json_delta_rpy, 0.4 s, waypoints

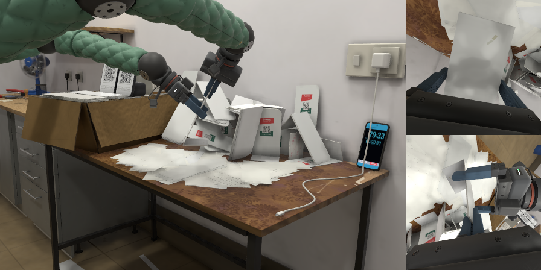R 860 -394 257, 9 62 -78, -64 63 43, 1. L 851 -380 198, 54 -54 -65, 71 71 0, 110. Camera 64 -1225 359, 67 72 -20, 73 -68 2

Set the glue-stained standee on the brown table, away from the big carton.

{"right": {"position": {"x": 12.2, "y": -27.2, "z": -0.9}, "grip": 0.00}, "left": {"position": {"x": -25.3, "y": 26.0, "z": 30.6}}}
